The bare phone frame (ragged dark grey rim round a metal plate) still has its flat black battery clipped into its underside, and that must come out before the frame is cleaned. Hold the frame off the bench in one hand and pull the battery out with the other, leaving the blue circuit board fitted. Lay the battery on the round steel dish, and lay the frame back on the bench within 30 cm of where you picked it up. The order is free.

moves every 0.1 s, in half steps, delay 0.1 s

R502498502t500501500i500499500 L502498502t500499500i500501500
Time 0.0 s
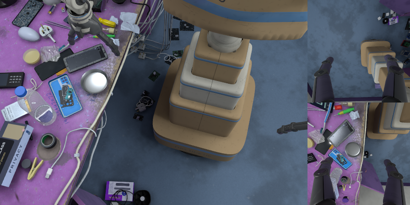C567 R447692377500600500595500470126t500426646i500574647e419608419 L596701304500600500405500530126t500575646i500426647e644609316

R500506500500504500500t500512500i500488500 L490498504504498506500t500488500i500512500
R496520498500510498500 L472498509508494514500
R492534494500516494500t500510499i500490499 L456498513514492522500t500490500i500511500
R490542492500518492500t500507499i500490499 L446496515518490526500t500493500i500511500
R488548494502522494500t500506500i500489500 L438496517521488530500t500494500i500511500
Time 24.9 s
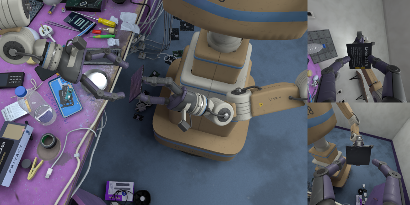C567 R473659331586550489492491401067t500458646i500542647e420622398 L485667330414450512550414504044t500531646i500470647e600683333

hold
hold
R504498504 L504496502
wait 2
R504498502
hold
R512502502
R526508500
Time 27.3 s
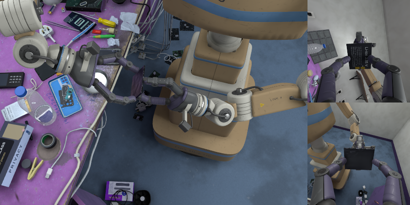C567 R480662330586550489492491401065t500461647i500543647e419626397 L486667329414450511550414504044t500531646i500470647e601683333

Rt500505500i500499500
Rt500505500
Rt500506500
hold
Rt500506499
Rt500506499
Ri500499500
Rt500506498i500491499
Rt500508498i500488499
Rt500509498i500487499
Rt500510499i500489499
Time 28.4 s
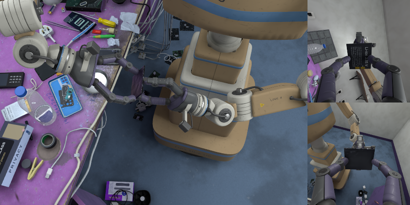C567 R480662330586550489492491401057t500465646i500539646e419626397 L486667329414450511550414504044t500531646i500470647e601683333

R504496500t500511498i500488498
Rt500512498i500486498
Rt500513497i500485498
Rt500514497i500484498
Rt500515497i500482497
hold
Rt500517496i500479496
Lt500461482
Rt500519496i500477496 Lt500470489i500543479
Rt500520495i500475495 L502496506t500489497i500518494
Lt500503500i500497499
Rt500521495i500473494 Lt500505501i500494500
Rt500522494i500471493 L502496504t500505501i500493500
R504498502 Lt500505500i500493500
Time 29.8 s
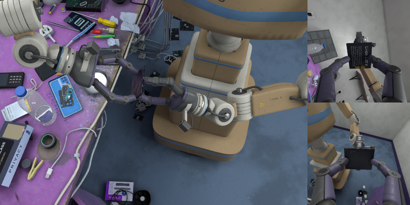C567 R480662330586550489492491401057t500465646i500539646e419626397 L486667329414450511550414504049t500533646i500468646e601683333

Rt500524493i500468492 Lt500504500i500498500
hold
Rt500525493i500465491 L506498502t500503501i500501500
R500500504500500502500t500526492i500464489 L512502502i500501500
R478514516502500512500 L524508500t500501500
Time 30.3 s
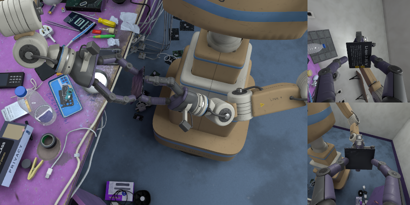C567 R480663330586550489492491401057t500466646i500540647e419626397 L486667329414450512551414504057t500538646i500464647e601683333

R457530531502502522500t500527491i500461488 L532514497t500498500
R451552541503502530500 L542518497
R453570547505502536500t500528491i500459487 L546522497t500498500
R453578549507502540500 L554528495
R451580549507502540500e492496524 L560532493
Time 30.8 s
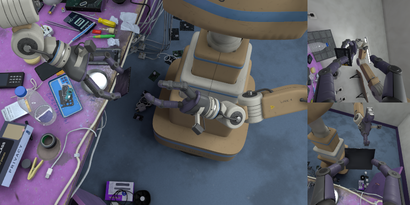C567 R467676339571569489492492401057t500466646i500540647e418625403 L496672328414450511550414504055t500536646i500464647e609685333

R449578551505502540500 L560530493
R449576553505500540500 L554526495
R447574553507500540500 L532514499
R447572553507500538500 L512504500
R445570555507500538500
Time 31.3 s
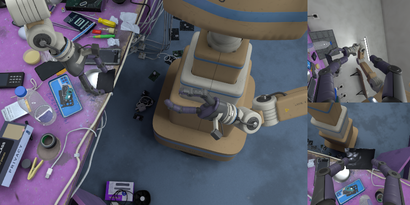C567 R452698352543590492494494400057t500466646i500540647e416626410 L507679327414450511550414504055t500536646i500464647e619687333

R443570557507500540500
R443564559507498540500 L502496502
R443562561507498538500
R447552557505498534500
R459536547505500528500
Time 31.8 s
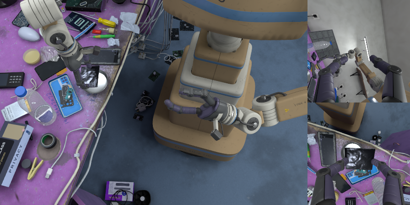C567 R436717368510599498496499400057t500466646i500540647e415630416 L507679327414450512550414504055t500536646i500464647e619687333

R477518528504500518500
hold
R502498502500500502500
hold
hold
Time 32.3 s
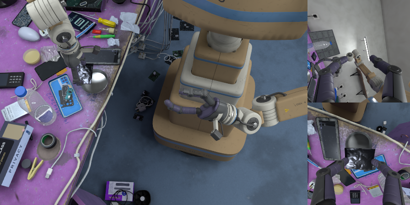C567 R431721372500600500497500400057t500466646i500540647e415632418 L507679327414450511550414504055t500536646i500464647e619687333

hold
hold
hold
R502494500
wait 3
R514516502
R526534502e502506478
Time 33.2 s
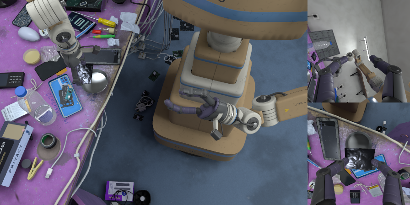C567 R431721372500600500496500400057t500466646i500540647e415632418 L507679327414450511550414504055t500536646i500464647e619687333

R532542501
R530540501
R520538502
R508532502
R502524502
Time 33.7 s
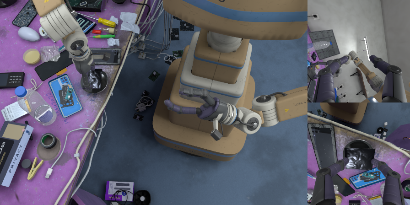C567 R437731372500600500496500400057t500467646i500540647e415635413 L507679327414450511550414504055t500536646i500464647e619687334

R502514502
R502506500
hold
hold
hold
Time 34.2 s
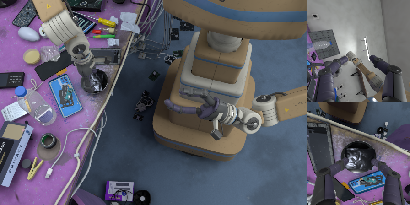C567 R437736372500600500496500400057t500466646i500540647e415637412 L507679327414450512550414504055t500536646i500464647e619687334

R502498502t500525492i500463489
R502496502t500512498i500478496
R502492500t500496500i500496499
R502486500t500490500i500503500
R504474502t500489500i500504500
R502460502t500493500
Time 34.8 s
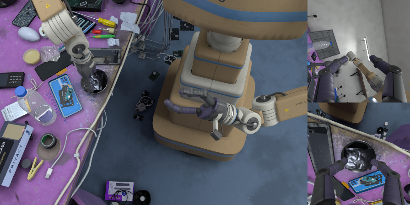C567 R437735372500600500496500400059t500462646i500538646e415637412 L507679327414450511550414504055t500536646i500464647e619687334

R502442502t500498500
R502426500
R504418502e498466508 Le496500500
R502418502e500458508
R502424502e502460504
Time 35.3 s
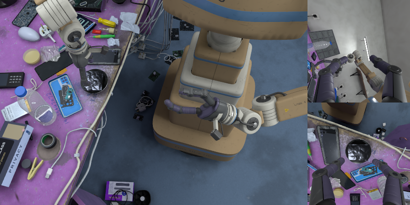C567 R437719372500600499496499400070t500456646i500543647e415631416 L507679327414450512551414504055t500536646i500464647e619687334

R502438502e504466500
R502464502
R502486500
hold
hold
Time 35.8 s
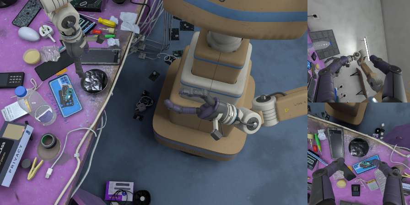C567 R437707372500600500496500400070t500456646i500543647e415624418 L507679327414450512551414504055t500536646i500464647e619687333

hold
hold
hold
hold
hold
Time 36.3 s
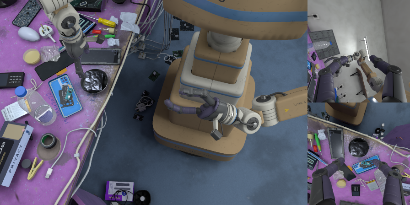C567 R437707372500600500496500400070t500456646i500543647e415624417 L507679327414450512550414504055t500536646i500464647e619687333

hold
hold
hold
hold
hold
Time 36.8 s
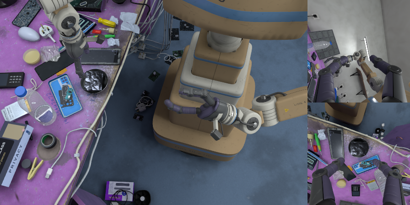C567 R437707372500600500496500400070t500456646i500543647e415624417 L507679327414450511550414504055t500536646i500464647e619687333

done
